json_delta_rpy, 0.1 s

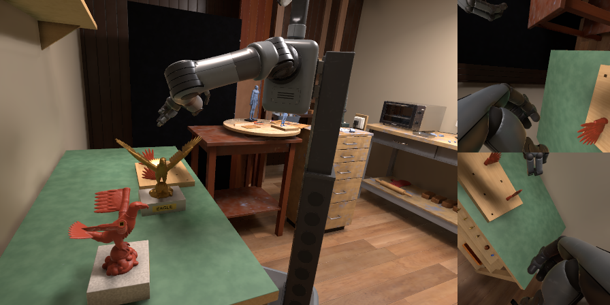R 544 -288 307, 6 -43 -90, 69 67 -27, 35, tips 16 21 123, 26 73 124, 6 72 125, -13 40 67. L 599 45 244, 60 28 -75, -44 90 -1, 35, tips 17 -21 123, 26 -73 124, 6 -72 124, -13 -40 67. Base. Camera -46 1073 476, 28 -92 -29, -95 -31 7

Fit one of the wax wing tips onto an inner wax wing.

{"left": {"position": {"x": 9.0, "y": 0.3, "z": -16.5}, "rotation": {"roll": -0.5, "pitch": 1.0, "yaw": 2.3}}}
